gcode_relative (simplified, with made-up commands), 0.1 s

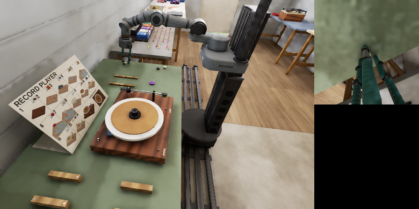R 751 -52 22, 8 0 -100, 95 31 8, 42. Base. Camera 368 1161 651, 5 -75 -66, -99 -12 6

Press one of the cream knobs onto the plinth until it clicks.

G91 G1 X0.1 Y-0.1 Z-0.8 A-0.1 B-0.3 C0.0 S2.3
